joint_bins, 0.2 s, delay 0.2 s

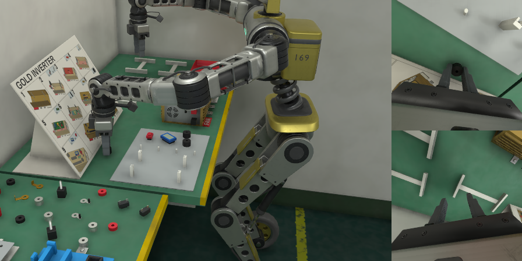R joints 93 45 -88 84 92 -94 10, 511 -252 136, 0 0 -100, -48 87 0, 47. L joints 80 45 -90 74 85 -80 38, 528 301 11, 0 0 -100, -16 99 0, 24. Torso joints 359. Base. Camera 226 1440 710, 2 -88 -48, -100 -4 3

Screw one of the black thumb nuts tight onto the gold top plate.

128 128 128 128 128 128 128 108 137 131 133 136 131 115 133 0 128 128 128 128
